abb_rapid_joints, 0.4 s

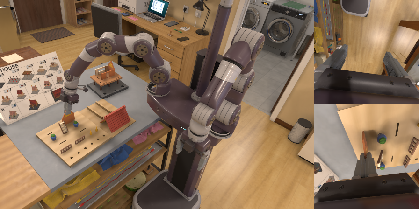R joints 50 35 47 61 26 30 -76, 404 -526 101, 26 2 -96, -7 100 0, 4. L joints 4 -5 13 133 1 39 -4, 302 203 298, 0 0 -100, 0 100 0, 94. Torso joints 835. Base. Camera 867 450 1013, -62 -48 -63, -68 73 11
T_ROB_R: MoveAbsJ [50.2,35.3,47.2,60.8,25.6,30.0,-75.8], vmax, fine, tool0;
T_ROB_R: g_MoveTo 4.2;
T_ROB_L: MoveAbsJ [4.0,-4.9,12.8,132.8,0.5,39.1,-4.4], vmax, fine, tool0;
T_ROB_L: g_MoveTo 94.0;
Set_torso [834.8];
Set_base [0.0,0.0,0.0];

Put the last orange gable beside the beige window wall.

T_ROB_R: MoveAbsJ [50.0,32.5,45.6,62.7,23.1,32.7,-72.9], vmax, fine, tool0;
T_ROB_R: g_MoveTo 0.2;
Set_base [0.1,0.0,0.0];
